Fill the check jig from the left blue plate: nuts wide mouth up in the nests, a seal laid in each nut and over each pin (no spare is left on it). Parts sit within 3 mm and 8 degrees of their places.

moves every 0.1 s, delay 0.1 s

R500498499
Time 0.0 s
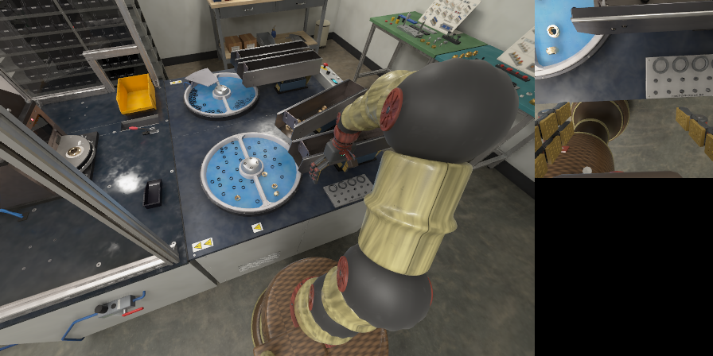C554 R559672376500600500595500533132e543537295

R491496501
R477493505
R463490509
R453488511
R449487513
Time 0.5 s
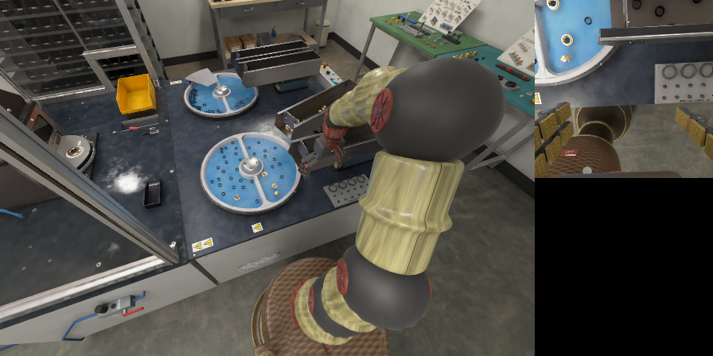C554 R547669379500600500595500532132e540537295

R449486513
R449486513
R449486513
R449486513
R449486514
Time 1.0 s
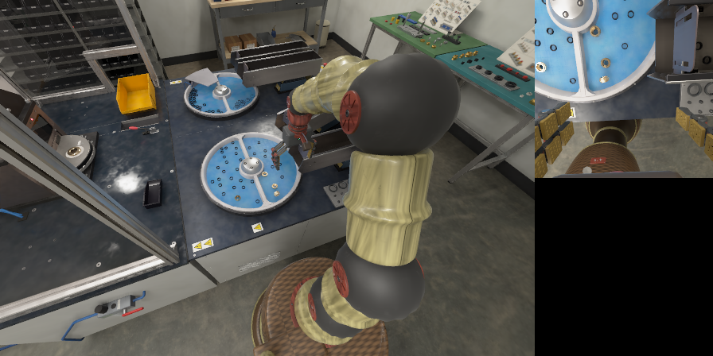C554 R519662387501600500595499532132e532537298

R449486514
R450487513
R457488512
R467490509
R481493505
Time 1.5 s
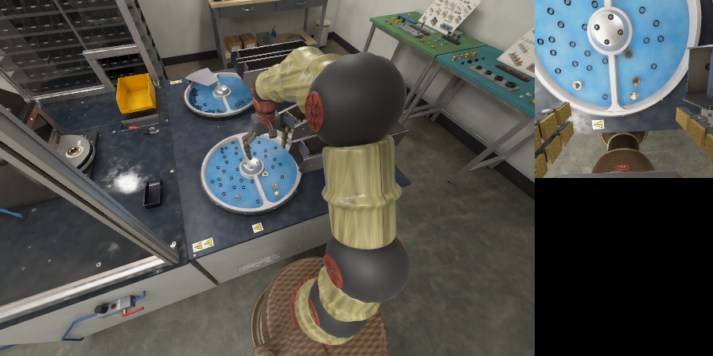C554 R494656394501600500595499532132e523539304

R493496502
hold
hold
hold
R501499499500500500500
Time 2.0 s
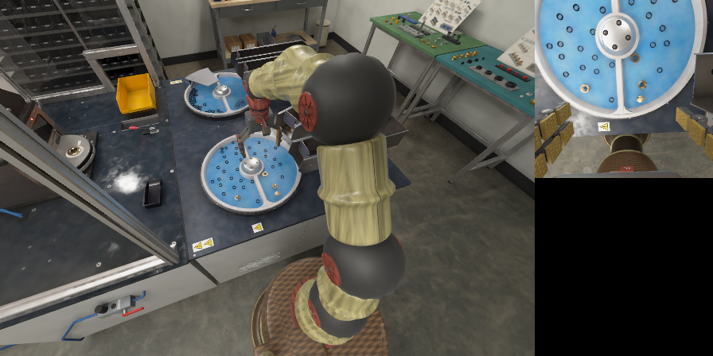C554 R490655395500600500595500533132e521540305

R502498499
R502497499
hold
R502498499
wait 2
R502498498
R503498496 B503500500
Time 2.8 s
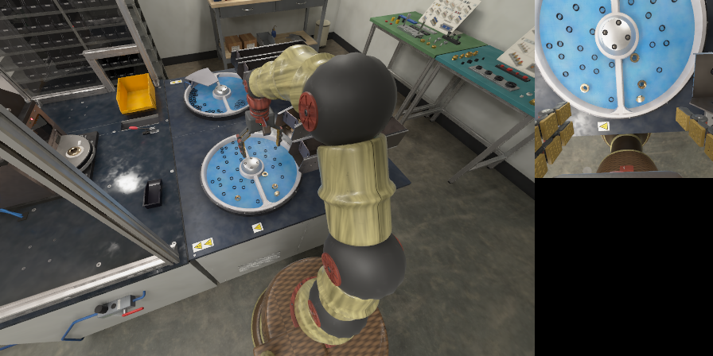C554 R490655395500600500595500533132e521540305

R503499494 B505500500
R504499494 B507501500
R505499491 B510501500
R505498489 B512501500
R506499487 B513501500
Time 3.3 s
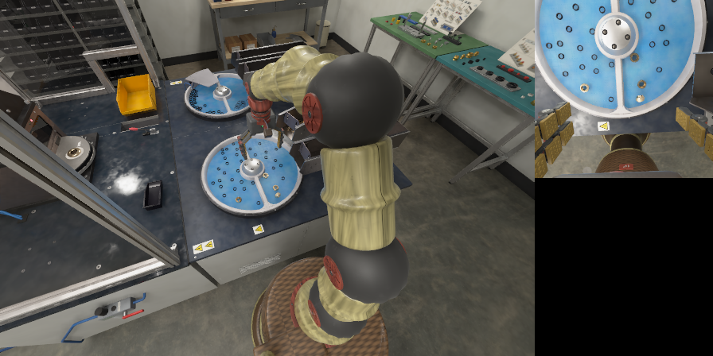C554 R491655393500600500595500533132e522539303

R507498486 B514501500
R508498485 B515501500
R508498485 B515501500
R507498486 B515501500
R507498487 B515501500
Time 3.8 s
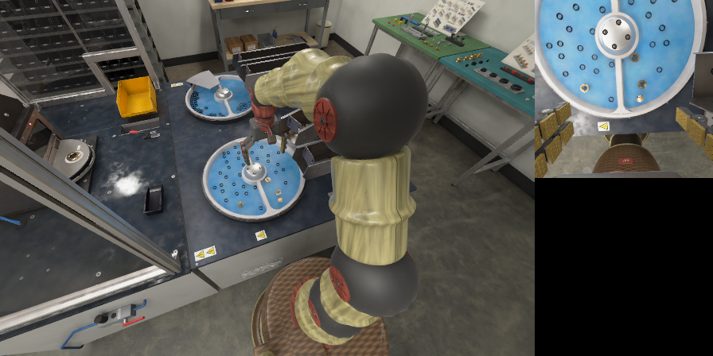C554 R494655385500600500595500533132e524536296

R506499488 B513501500
R506499489 B511501500
R505498490 B510501500
R504498492 B508500500
R503498495 B505500500
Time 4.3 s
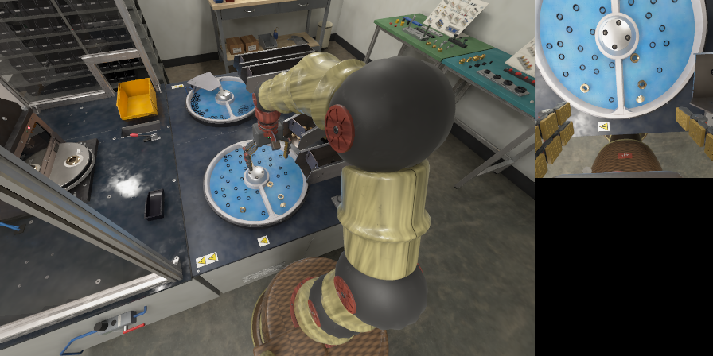C554 R497655379500600500595500533132e526535291

B503500500
R502498498
hold
hold
hold
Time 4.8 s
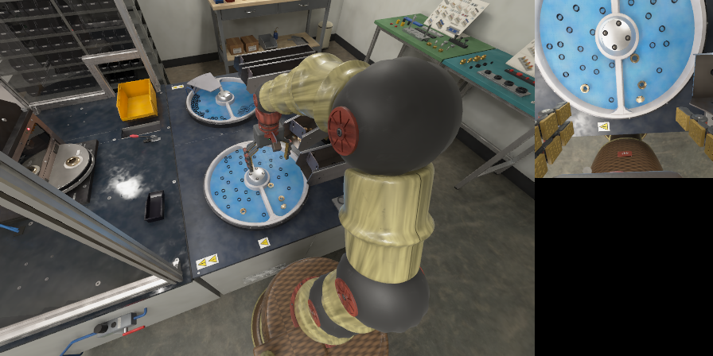C554 R497655378500600500595500533132e526534290

R505513500500500500460
R510528499500500500460
R515540499500500500460
R516545500
R517549499501500500460
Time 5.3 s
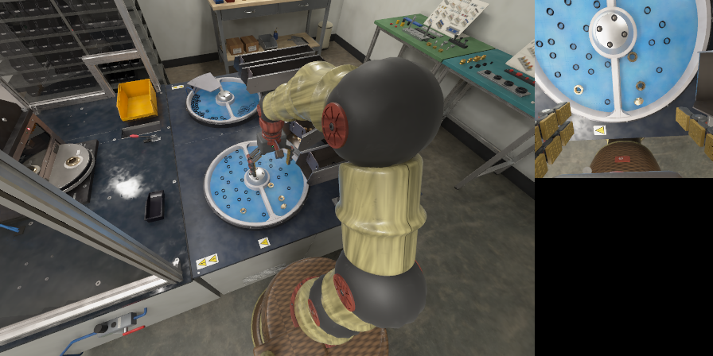C554 R501666378500600500595500533131e526537296

R517550499501500500460
R517549499501500500460
R517549500501500500460
R516549499501500500460
R515548499501500500460
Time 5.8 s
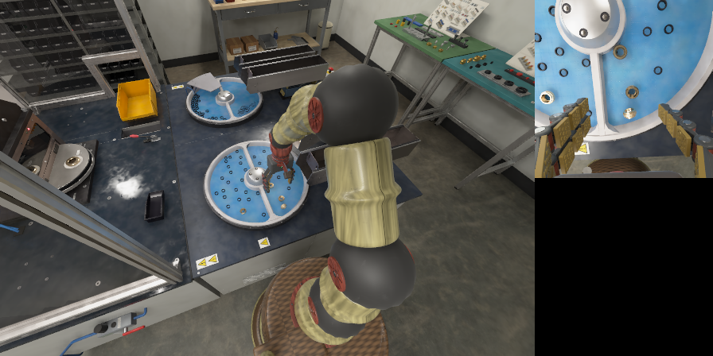C554 R509694378500600499595500532090e525546310

R510539499501499500464
R505528499
R502514499501500500500
hold
hold
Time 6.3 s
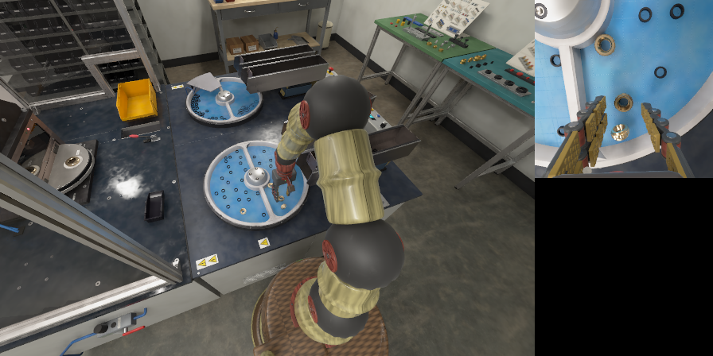C554 R514713378500600499594500533045e525555321

hold
R500505500
R500512500
R501513500
R501510500
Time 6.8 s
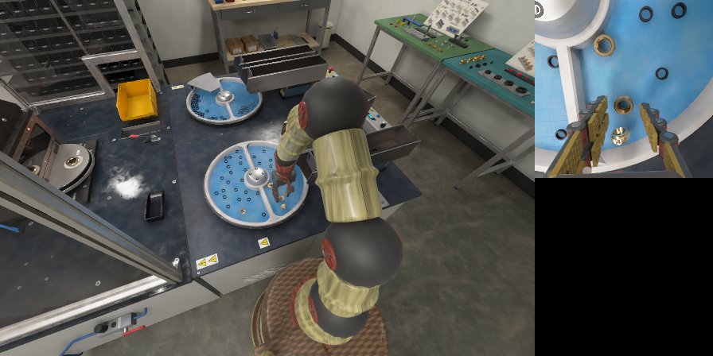C554 R513715378500600500594500533045e524557324

R501504499
hold
hold
R500499499500500501478
hold
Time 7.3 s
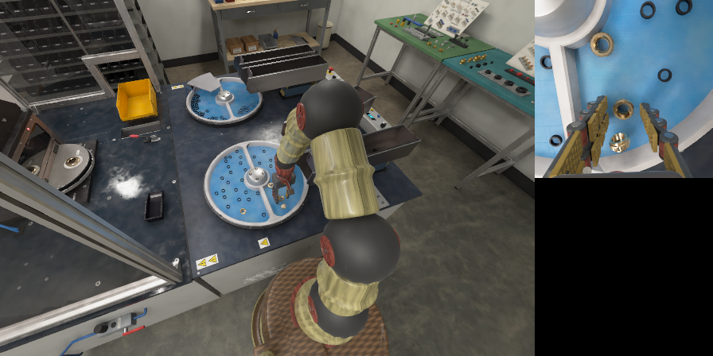C554 R514718378500600500594500533045e524559325

R501499500500500500500
hold
hold
hold
hold
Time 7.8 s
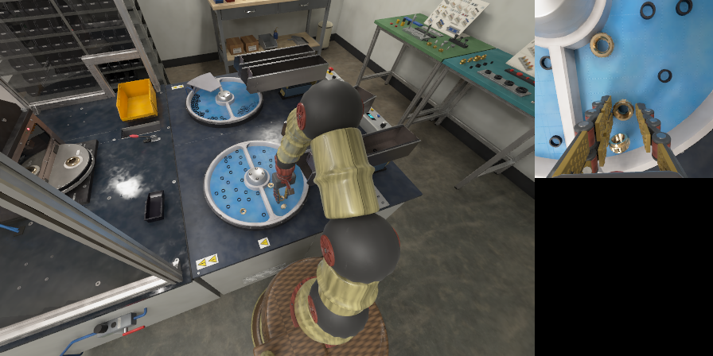C554 R514719378500600500595500533029e524559325

hold
R500496499500500500492
R501486498
R502475496
R503473491
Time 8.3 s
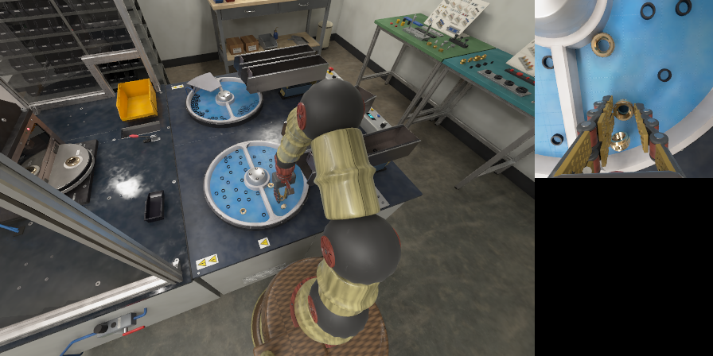C554 R514717378500600500594500533029e524558324

R505479487
R504489491
hold
hold
hold
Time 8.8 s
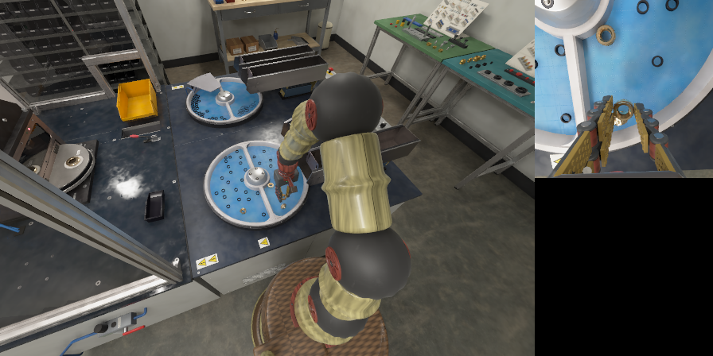C554 R515708375500600500595500533029e526552318

R507498485
R515497470
R523497460
R530498458
R539499469
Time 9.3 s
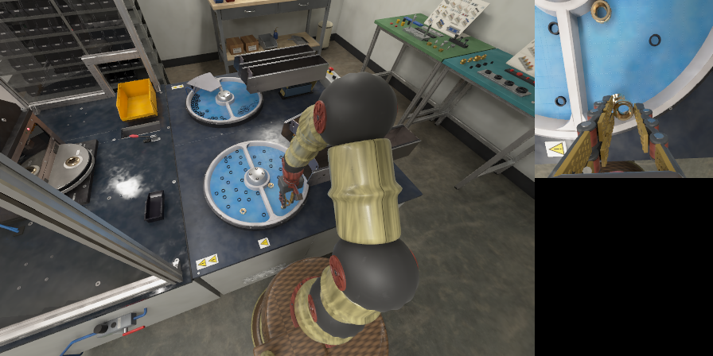C554 R521708364500600500594500533029e529548311

R547500483
R551501501
R552501514
R552500520
R552499521
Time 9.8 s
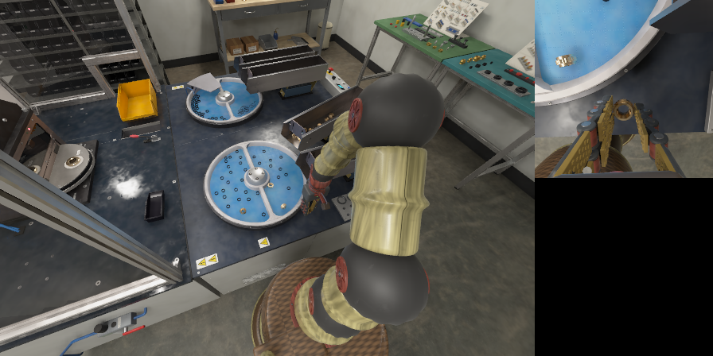C554 R545709359499600500594501533029e541548309

R552500520
R551500520
R551500520
R551499521
R551500521
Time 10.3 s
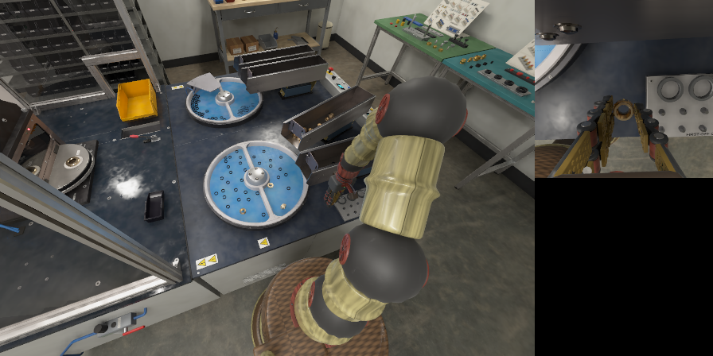C554 R573709369499600500595501533029e555552315

R551500521
R551499521
R551499520
R551499520
R551500520
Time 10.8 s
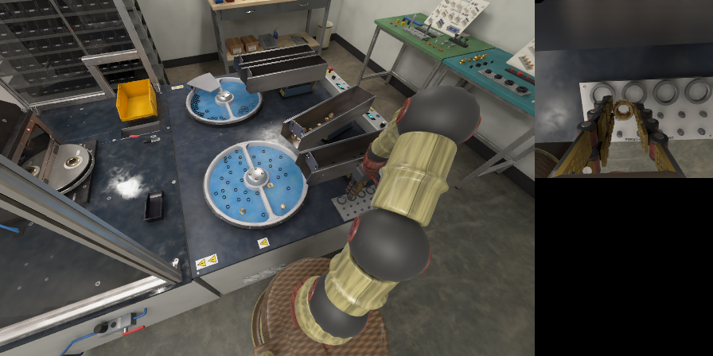C554 R600710380499600500595501533029e569560321

R550500520
R547501519
R534508513
R518515507
R506511502
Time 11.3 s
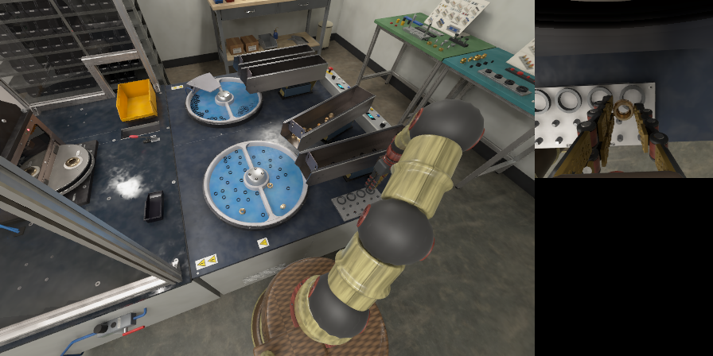C554 R625713390499600499594501533029e582571327

hold
hold
hold
hold
hold
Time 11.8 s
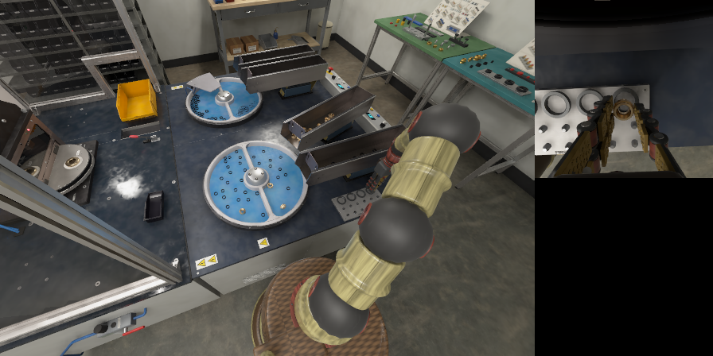C554 R627716391500600500594500533029e583573328

R498499499
hold
hold
R499497499
hold
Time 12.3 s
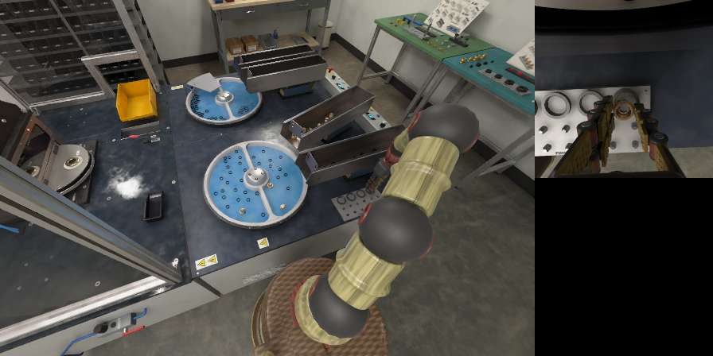C554 R626716391500600500594500533029e583573328

hold
R501504500
R502509502
R502511502
R501508502
R500507500
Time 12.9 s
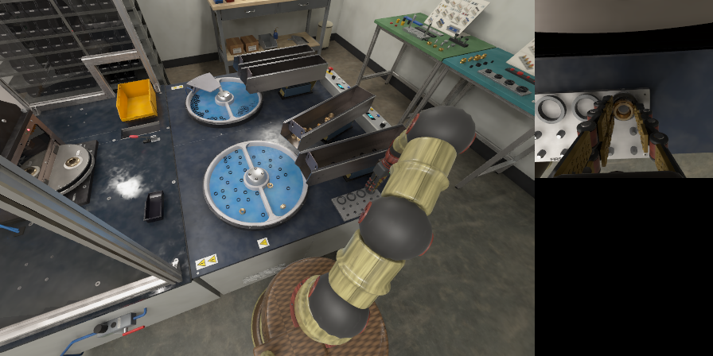C554 R627720392500600500594500533029e584576330

R500505500501500500510
R501505500
hold
hold
hold
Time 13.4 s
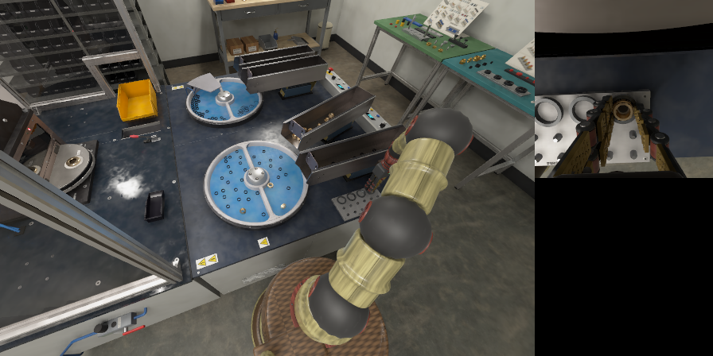C554 R628721393500600500594500533032e586578332

hold
hold
hold
hold
R498505499
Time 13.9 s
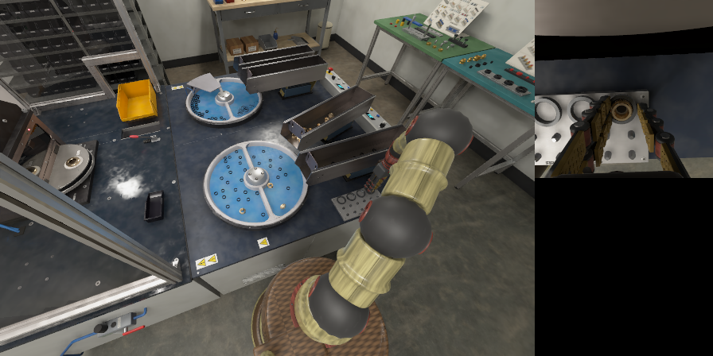C554 R628721393499600499594501533039e586578332

hold
hold
R497489499
R493475497501501499506
R479470489
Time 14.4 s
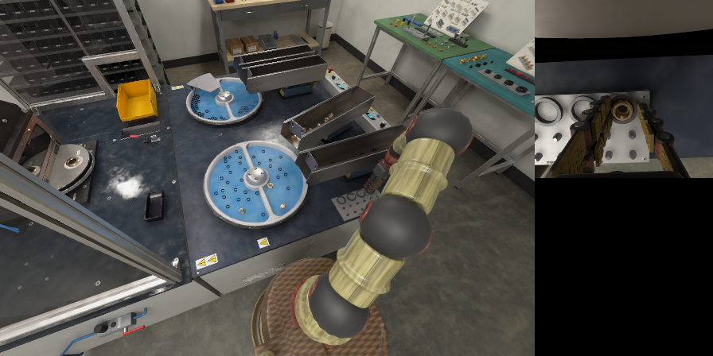C554 R627720392499600499594501533039e585577331

R462477479501501499500
R453487475500502500500
R451494476
R450498476499502500500
R450498476500502500500
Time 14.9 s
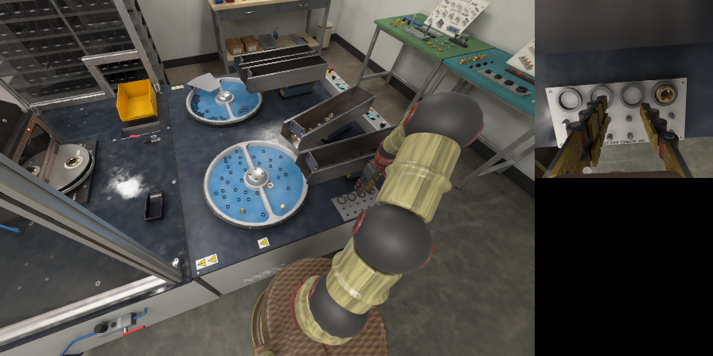C554 R608711383500600501595500530045e573563323

R450497475500502501500
R450496474499502501500
R450496475499502501500
R450497475500502501500
R450497475500502501500
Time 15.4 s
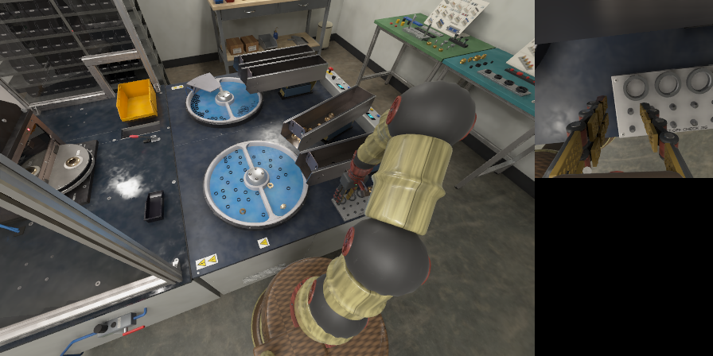C554 R581710370501600500596499526045e558554315

R450497475
R450497476499501501500
R450497476500502501500
R449497477500502501500
R449497479500502502500
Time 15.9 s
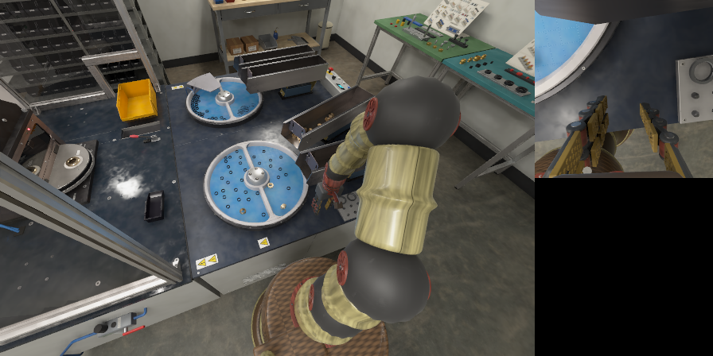C554 R554709358501600501597499523045e544548308

R448497484499503502500e476495496
R446497488e475496499
R445498493500502501500
R445498496500502501500
R445497501
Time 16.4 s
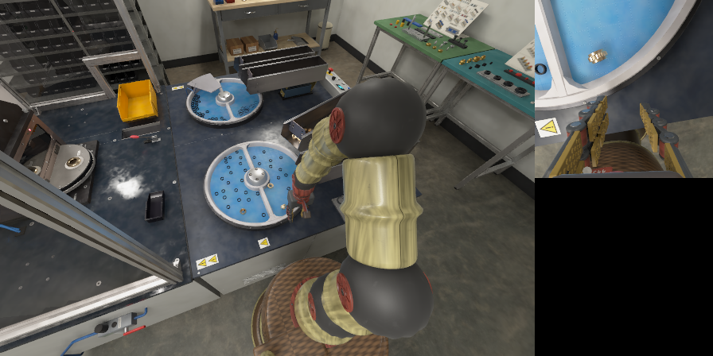C554 R525709350502600501598498519045e530546304

R446497506500502502500
R446498510
R446498514499502502500
R447498516500502502500
R448499517500502502500
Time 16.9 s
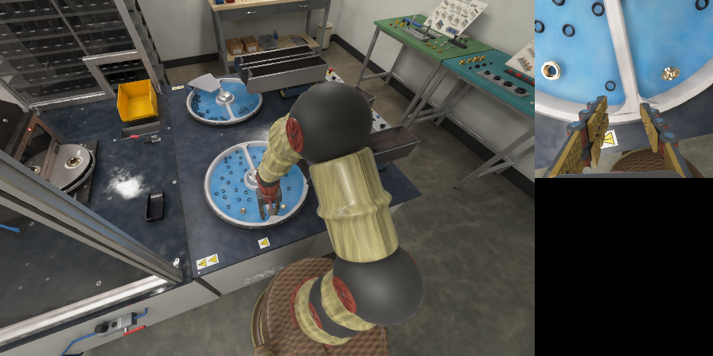C554 R495709354502600500599498516045e516549306

R448498517500502502500
R450499517500502502500
R464508512
R481515506
R493511503
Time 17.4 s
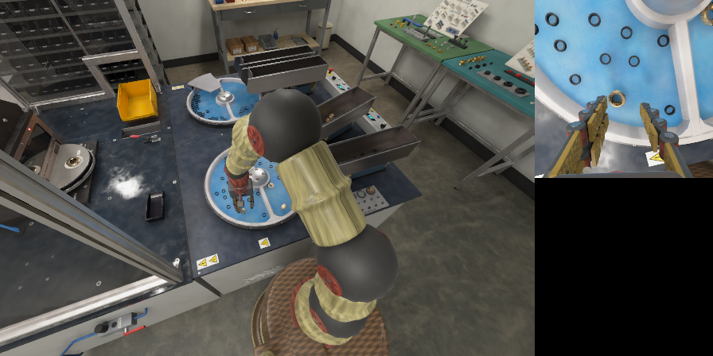C554 R470710361501600500599499512045e503555311

hold
hold
hold
hold
hold
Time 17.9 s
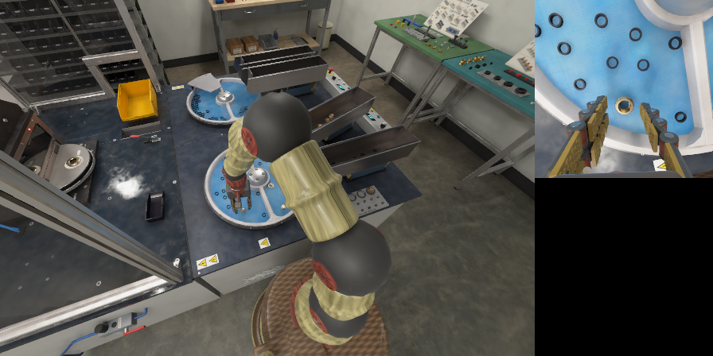C554 R468713362500600500599500512045e501557313

hold
R502499500
hold
hold
R501498500
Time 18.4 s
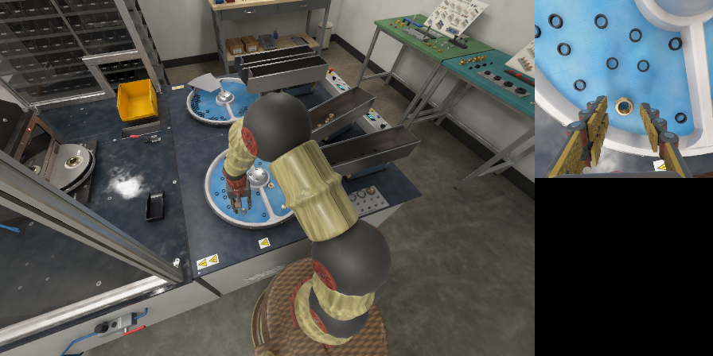C554 R468714363500600500599500512045e501557313

hold
R501501499
R502507497
R502511496
R501512497
R501508499500500500500
R501503500
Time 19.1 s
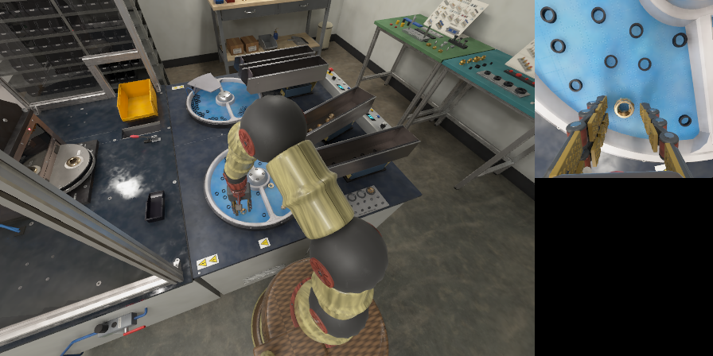C554 R468718362500600500599500512045e499560316

hold
hold
R502498499500500500478
hold
hold
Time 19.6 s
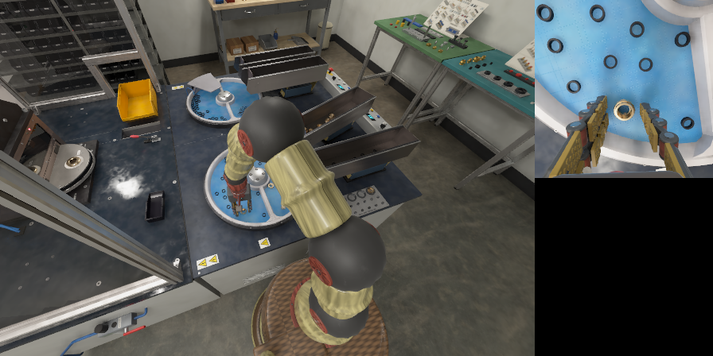C554 R468720362500600500599500512045e499561316

hold
hold
hold
hold
hold
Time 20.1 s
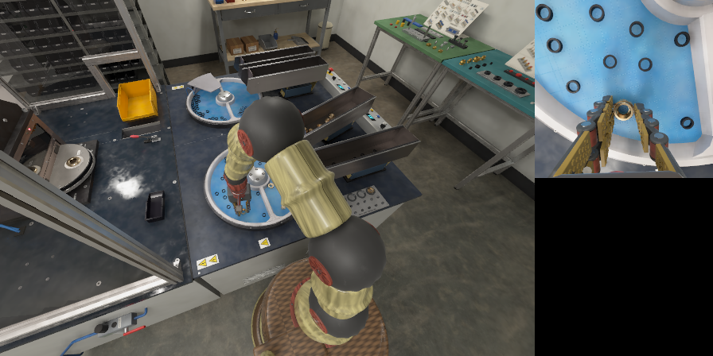C554 R468720362500600500599500512029e499561316

R501491499500500500492
R502479499
R506473499
R512476497
R512484497
